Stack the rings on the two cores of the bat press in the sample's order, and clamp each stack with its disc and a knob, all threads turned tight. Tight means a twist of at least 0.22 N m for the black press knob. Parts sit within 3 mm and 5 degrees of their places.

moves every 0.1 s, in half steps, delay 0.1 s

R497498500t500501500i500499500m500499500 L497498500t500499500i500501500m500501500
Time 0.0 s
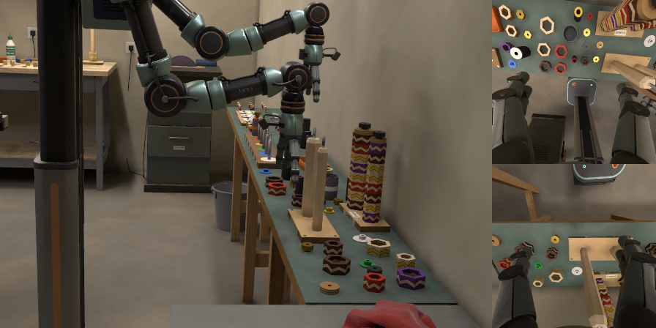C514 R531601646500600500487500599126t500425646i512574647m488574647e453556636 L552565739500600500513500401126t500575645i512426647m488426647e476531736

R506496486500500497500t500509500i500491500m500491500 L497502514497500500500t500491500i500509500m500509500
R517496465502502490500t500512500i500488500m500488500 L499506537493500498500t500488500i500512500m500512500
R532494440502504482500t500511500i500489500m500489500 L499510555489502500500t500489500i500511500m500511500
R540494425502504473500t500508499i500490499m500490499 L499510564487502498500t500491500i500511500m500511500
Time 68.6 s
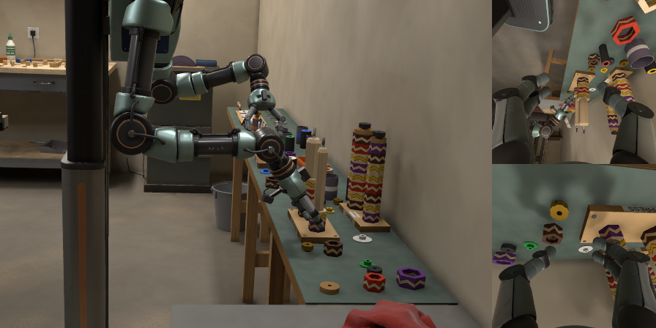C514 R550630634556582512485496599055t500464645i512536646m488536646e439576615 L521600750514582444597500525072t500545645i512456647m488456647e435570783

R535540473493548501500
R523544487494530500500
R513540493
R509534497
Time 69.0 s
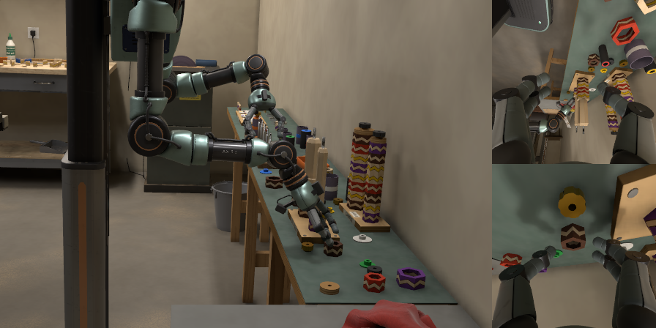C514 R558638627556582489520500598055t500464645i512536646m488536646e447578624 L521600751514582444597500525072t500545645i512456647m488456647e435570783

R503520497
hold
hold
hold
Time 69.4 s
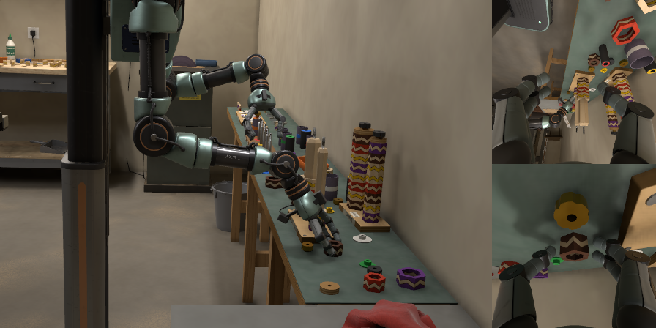C514 R559643627556582488521500598055t500464645i512536646m488536646e449578625 L521600751514582444597500525072t500545645i512456647m488456647e435570783

R500498500500502500500t500508500i500492500m500492500
R500498503501502501500t500511500i500488500m500488500
Rt500511500i500488500
Rt500502500i500498500m500498500
R499498499t500511497i500493498m500492498
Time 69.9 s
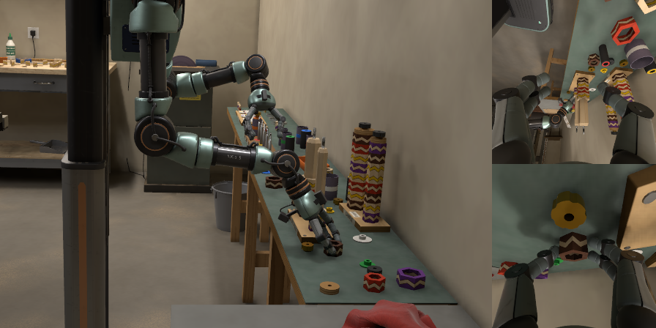C514 R559643627556582488522500598041t500471645i512529647m488529646e450578625 L521600751514582444597500525072t500545645i512456647m488456647e435570783

Rt500521493i500486496m500485496
Rt500526490i500480494m500480494
R499494499
R499474499t500525490i500479493m500479493
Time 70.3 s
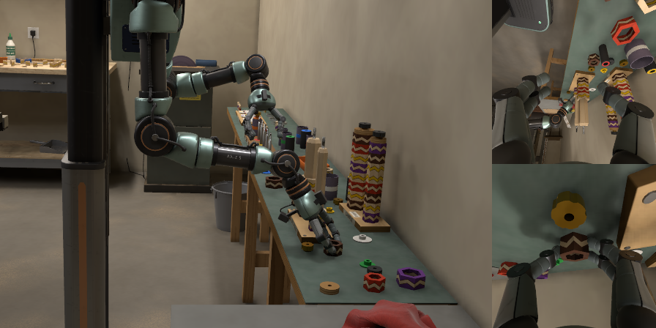C514 R559643627556582488522500598034t500475645i512526646m488526646e450578625 L521600751514582444597500525072t500545645i512456647m488456647e435570783

R497452500500498500500
R497422503501492499500t500524491i500480494
R494400505504486499500
R492386512504478499500
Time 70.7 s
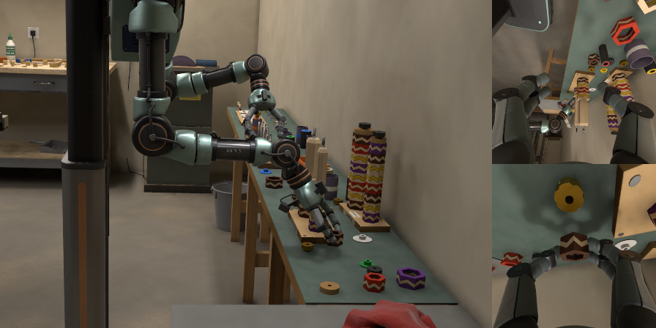C514 R559634628556582489520499598034t500475645i512526646m488526646e448578624 L521600751514582444597500525072t500545645i512456647m488456647e435570783

R489388518506474500500
R491386525504470499500
R489390529503468500500
R489390532501466499500
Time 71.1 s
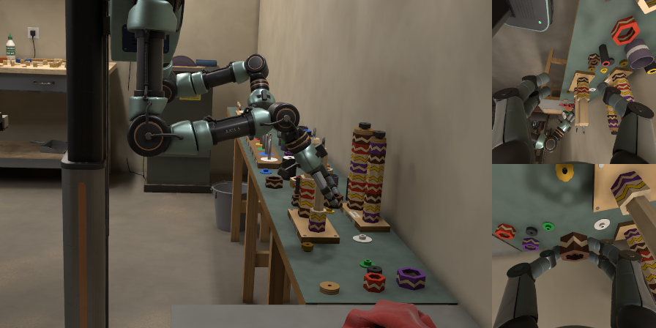C514 R558613631557582500505496600034t500475645i512526646m488526646e447577617 L521600751514582444597500525072t500545645i512456647m488456647e435570783

R489390535501466499500
R489394538501466499500t500523491m500480494
R489396541500464497500
R488408546499462499500
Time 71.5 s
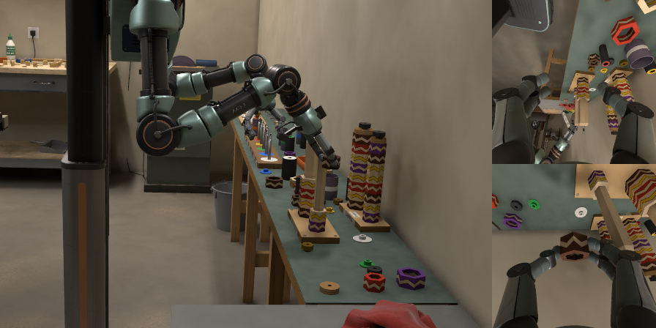C514 R556588639556581516478495598034t500475645i512526646m488526646e454575611 L521600751514582444597500525072t500545645i512456647m488456647e435570783

R490426548497462500500
R491452549497466500500
R491474546496472498500
R491492541496478498500
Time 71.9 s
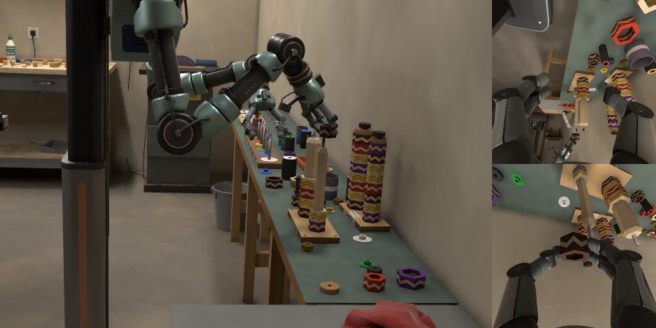C514 R554573649550581529454498589034t500475645i512526646m488526646e465575615 L521600750514582444597500525072t500545645i512456647m488456647e435570783

R495500532497484500500
R495502518
hold
hold
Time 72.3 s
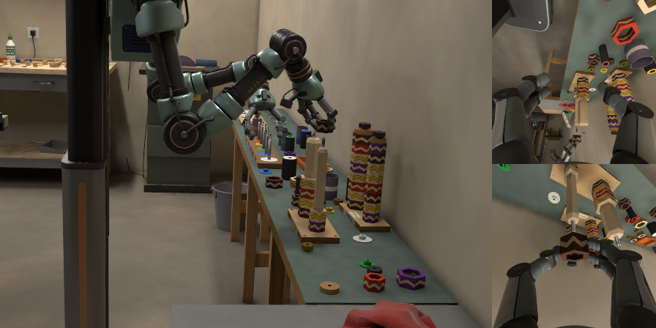C514 R553572657547582533443500582034t500475645i512526646m488526646e466576626 L521600751514582444597500525072t500545645i512456647m488456647e435570783

hold
hold
R499526499499500501500
R499552499497500503500
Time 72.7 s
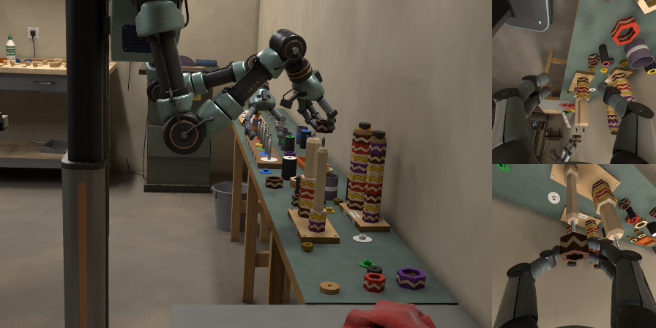C514 R553572656547582533443500582034t500475645i512526646m488526646e466576626 L521600751514582444597500525072t500545645i512456647m488456647e435570783

R497560497
R497550497499500501500
R497552497
R499560499
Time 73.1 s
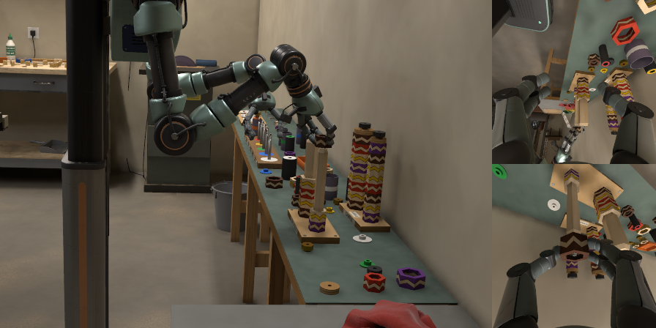C514 R553583656545583532443500582034t500475645i512526646m488526646e460577627 L521600751514582444597500525072t500545645i512456647m488456647e435570783

R499578499
R497596497
R497604497
R496604498
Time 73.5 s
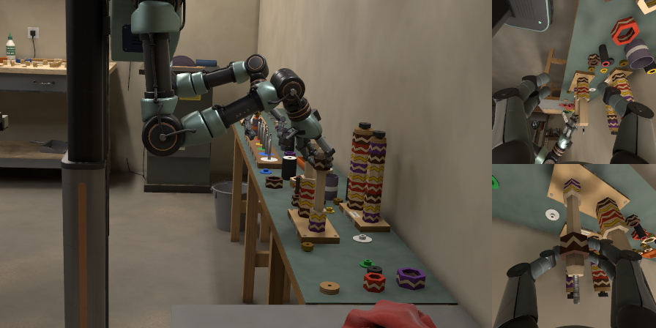C514 R553599656545584532443500582034t500475645i512526646m488526646e453578627 L521600751514582444597500525072t500545645i512456647m488456647e435570783

R497590497
R497578497
R499560499
R499540499
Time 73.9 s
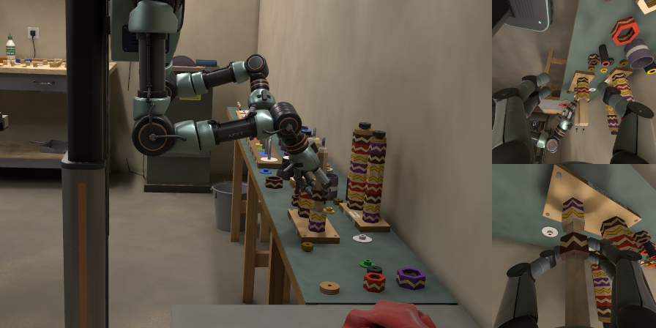C514 R553617656545583532443500582034t500475645i512526646m488526646e448578627 L521600751514582444597500525072t500545645i512456647m488456647e435570783

R497518497
hold
hold
hold
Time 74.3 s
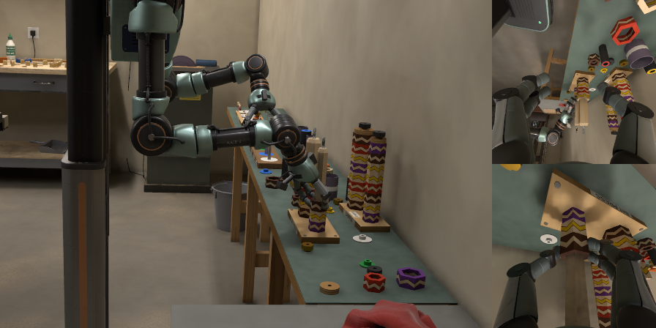C514 R553624656545583532443500582034t500475645i512526646m488526646e447578627 L521600751514582444597500525072t500545645i512456647m488456647e435570783

R499502499t500512497i500490498m500490498
R499504499t500501500i500499500m500499500
R497502497t500498500i500501500m500501500
R496498496t500497500i500503500m500503500
R483484488t500497500i500504500m500504500
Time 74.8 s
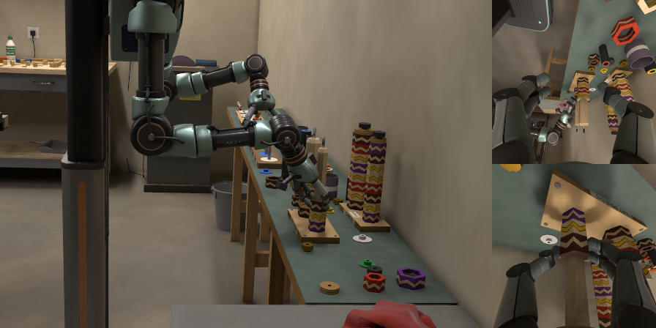C514 R553625656545583532443500582038t500473645i512528647m488528646e447578627 L521600751515582444597500525072t500545645i512456647m488456647e435570783

R471470478t500492500i500508500m500508500
R465464456500506500500t500492500
R468466437500514500500
R486478415501520499500
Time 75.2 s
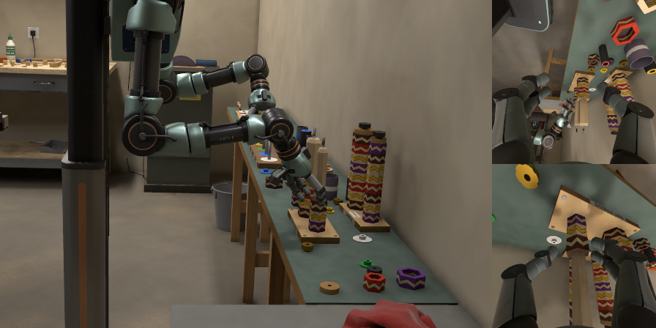C514 R548620651546584530444500583049t500467645i512534647m488534646e443577621 L521600751514582444597500525072t500545645i512456647m488456647e435570783

R508494397500524497500
R527504391499528499500
R534510392500532500500
R541514394500536500500
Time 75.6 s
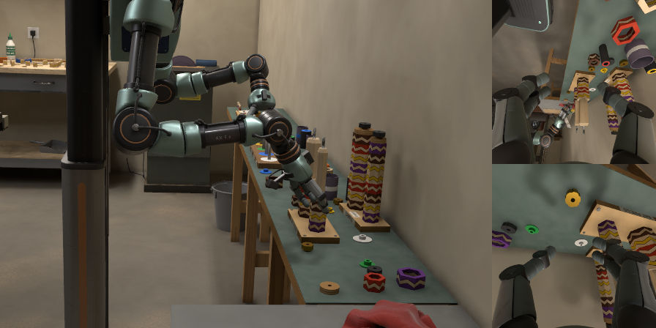C514 R550618629551583521462500592054t500464645i512536647m488536646e442572600 L521600750514582444597500525072t500545645i512456647m488456647e435570783

R542516398499536499500
R545518398497536497500
R546520400500536497500
R548524401500536497500
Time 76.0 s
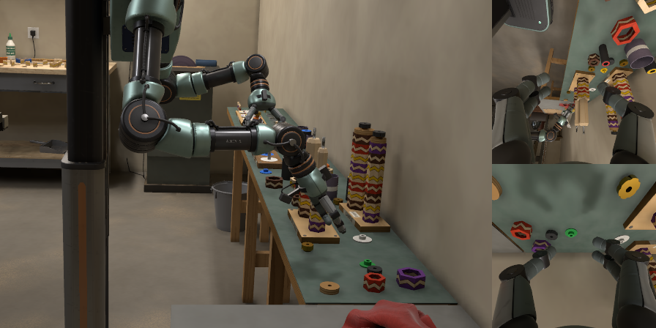C514 R559622607555583507486501599054t500464645i512536647m488536646e448566589 L521600750514582444597500525072t500545645i512456647m488456647e435570783

R549528400499534499500
R546534405499532499500
R544542413499530499500
R538552435500524497500
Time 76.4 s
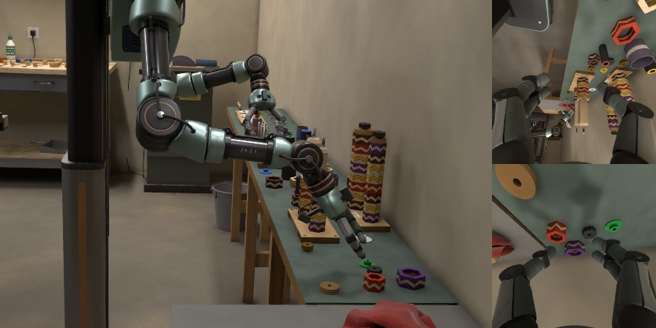C514 R568628588556582496507500600054t500464645i512536647m488536646e456565587 L521600750514582444597500525072t500545645i512456647m488456647e435570783

R528558463500516497500
R519552485499510499500
R511538498
R504522502
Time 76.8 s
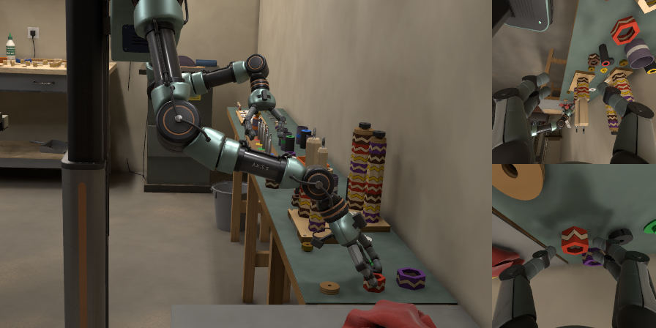C514 R575640578556582488521500598055t500464645i512536647m488536646e466566593 L521600750514582444597500525072t500545645i512456647m488456647e435570783

hold
hold
hold
hold
hold
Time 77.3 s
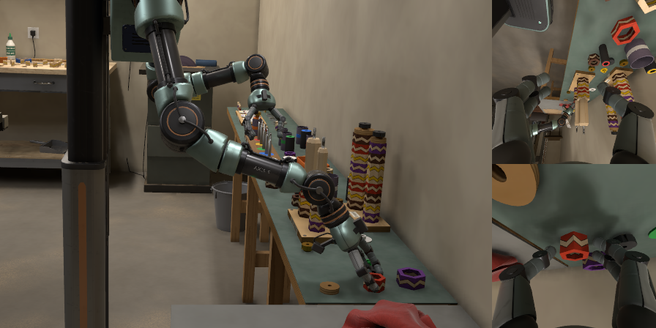C514 R575642578556582488521500598055t500464645i512536647m488536646e468567595 L521600750514582444597500525072t500545645i512456647m488456647e435570783

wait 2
R497496503t500508500i500492500m500492500
R498498504501498501500t500511500i500488500m500488500
R497498503t500511500i500488500m500488500
Rt500503500i500497500m500497500
Rt500511497i500492498m500493498
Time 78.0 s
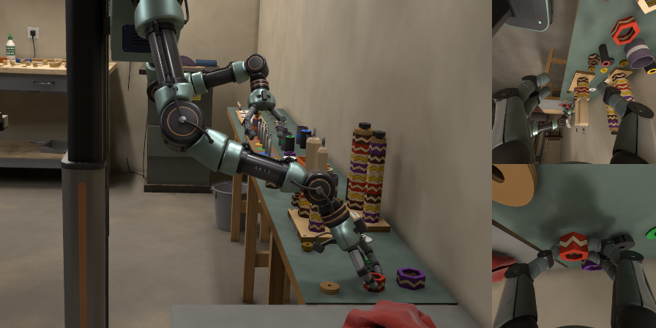C514 R575642579556582489520500598037t500472645i512527647m488527647e468567595 L521600750514582444597500525072t500545645i512456647m488456647e435570783

Rt500521492i500485495m500485495
Rt500526490i500480494m500481494
R499494501i500481494m500481494
R499474501t500525490i500479493m500479493
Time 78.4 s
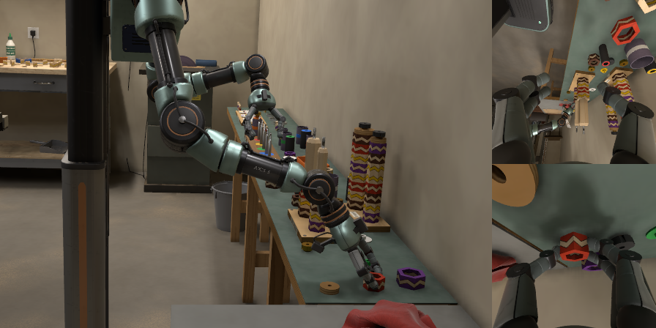C514 R575642579556582489520500598034t500475644i512526646m488526646e468567595 L521600750514582444597500525072t500545645i512456647m488456647e435570783

R497450503t500524491
R495422513500494500500m500480494
R492404527500486500500
R487400548500480500500
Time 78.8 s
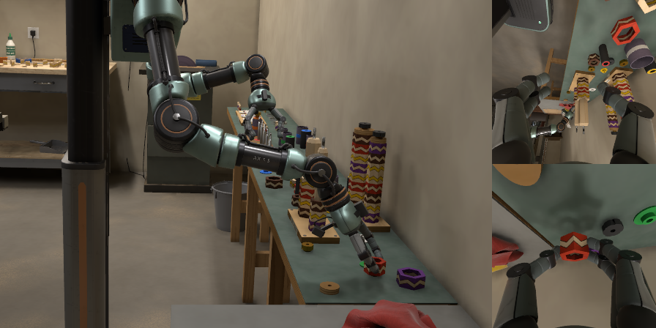C514 R575631581556582490518500598034t500475644i512526646m488526646e465566591 L521600750514582444597500525072t500545645i512456647m488456647e435570783

R482410566500478500500
R480416579500476500500
R478420583500476500500t500523491i500480494
R477422584500476500500
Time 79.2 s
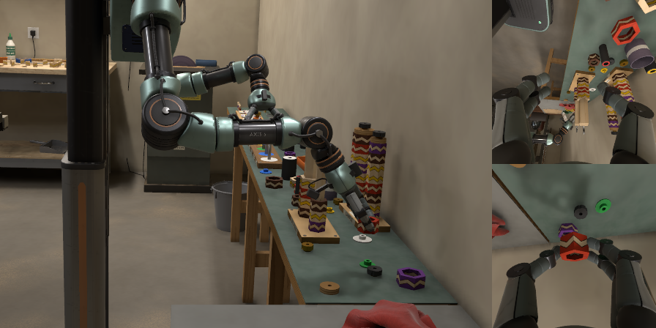C514 R571613594557582498502501600034t500475644i512526646m488526646e460563584 L521600750514582444597500525072t500545645i512456647m488456647e435570783

R477422584500476500500
R476422583501476501500
R477422581501476501500
R477420581500476500500
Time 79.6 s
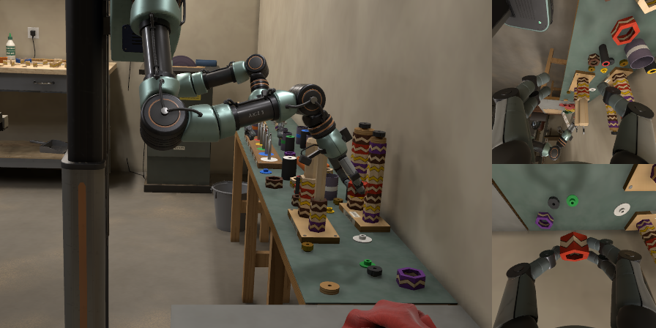C514 R567597612556583508485501599034t500475644i512526646m488526646e459563585 L521600750514582444597500525072t500545645i512456647m488456647e435570783

R476422580500476500500
R473422585503474500500
R471426587503472500500
R468434589500470500500
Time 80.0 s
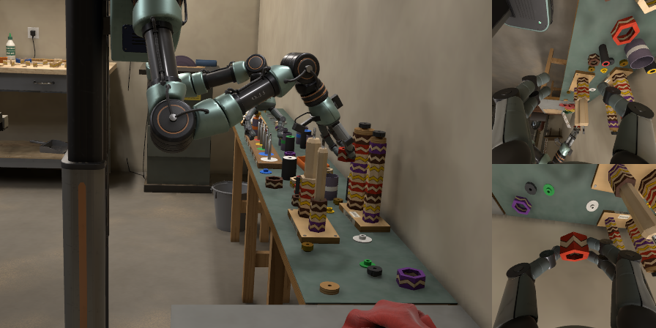C514 R562581629554582518468500595034t500475644i512526646m488526646e463566591 L521600750514582444597500525072t500545645i512456647m488456647e435570783

R467446591500470500500
R464466591501472499500
R466484584501476499500
R472496564500482500500
